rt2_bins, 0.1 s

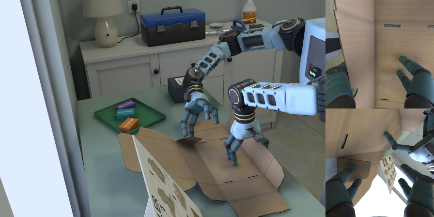R 494 -90 88, 22 90 -37, -58 43 69, 96, tips 18 -60 130, 19 52 131, -19 52 131, -19 -51 131. L 381 18 22, -10 0 -99, 99 -1 -10, 84, tips 19 49 131, 19 -51 131, -19 -52 131, -19 48 131. Base. Camera 841 806 661, -22 -86 -46, -96 27 -6

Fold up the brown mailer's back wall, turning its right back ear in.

0 131 118 128 130 131 134 33 128 130 129 128 128 128 128 128 128 128 128 128 128 128 128 128 128 128 55 128 128 128 128 128 128 128 128 128 128 128 128 128 128 128
